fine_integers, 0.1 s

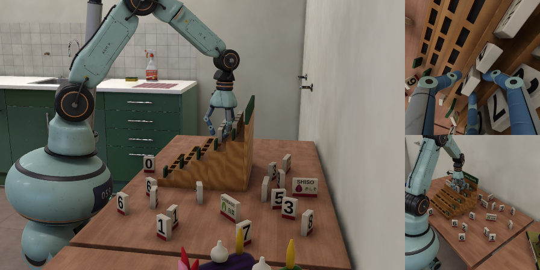R 414 214 988, -4 -3 -100, 100 0 -4, 45, tips 0 -31 147, 26 15 147, -26 15 146. Base. Camera 613 -1229 1333, -18 96 -24, 98 18 0
41377,21360,98780,-22098,-22200,766,4501,0,-3090,14701,2600,1506,14666,-2635,1549,14614,0,0,0

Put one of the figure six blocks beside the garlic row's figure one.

41377,21360,99380,-22099,-22201,765,4495,0,-3070,14697,2625,1505,14660,-2652,1546,14608,-5,2,0
